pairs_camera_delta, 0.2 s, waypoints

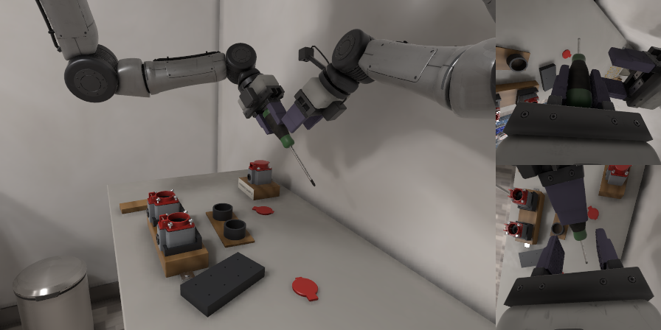R 109 -93 653, -51 55 66, 70 -19 69, 50. L 64 -93 696, 47 85 -23, 54 -49 -68, 29. Base. Camera 372, 4 -95 -30

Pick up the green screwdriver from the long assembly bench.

R: position x=+9 y=-10 z=-11 rotation rx=+0.0 ry=-0.1 rz=+0.1 | L: position x=+0 y=+0 z=+0 grip=-29 | base forward=+0 left=+0 turn_left=+0.0
